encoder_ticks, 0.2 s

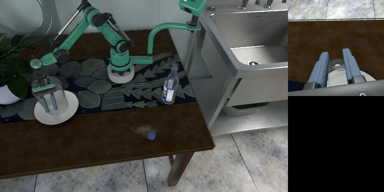R joints 56 31 125 44 80 100, 323 -261 136, 67 25 -70, 34 -94 -1, 22. Camera 800 69 800, -62 5 -78, 4 100 3
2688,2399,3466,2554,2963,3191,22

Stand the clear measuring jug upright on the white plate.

2689,2413,3482,2550,2964,3191,0
